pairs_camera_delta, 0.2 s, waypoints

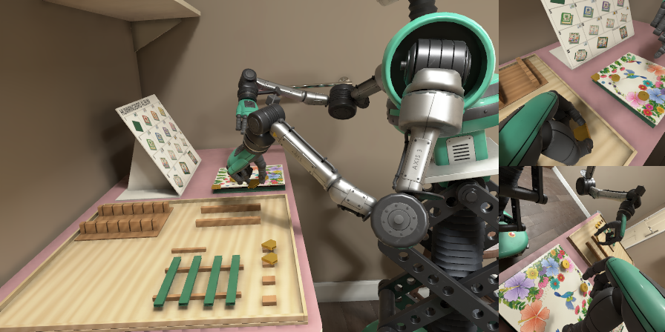R 5 -73 1318, -10 98 16, 16 17 -97, 53, tips 15 0 124, 15 93 125, 6 43 74, -10 40 66, -21 39 59. L 14 34 1047, 35 70 62, 90 -6 -44, 10, tips 14 -30 124, 15 -65 125, 7 -45 62, -10 -43 56, -22 -42 51. Base. Camera 385, -7 -96 -26

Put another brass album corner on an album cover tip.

R: position x=+0 y=+0 z=+0 rotation rx=-0.1 ry=+0.0 rz=+0.0 grip=-1 index index_x=+0 index_y=+0 index_z=+0 middle middle_x=+0 middle_y=+0 middle_z=+1 ring ring_x=+0 ring_y=+0 ring_z=+0 little little_x=+0 little_y=+0 little_z=+0 | L: position x=+14 y=-14 z=+53 rotation rx=+2.4 ry=+7.4 rz=+4.7 grip=-10 thumb thumb_x=+2 thumb_y=-24 thumb_z=-9 index index_x=+4 index_y=+24 index_z=-9 middle middle_x=+0 middle_y=+0 middle_z=+0 ring ring_x=+0 ring_y=+0 ring_z=+0 little little_x=+0 little_y=+0 little_z=+1 | base forward=+0 left=+0 turn_left=+0.0
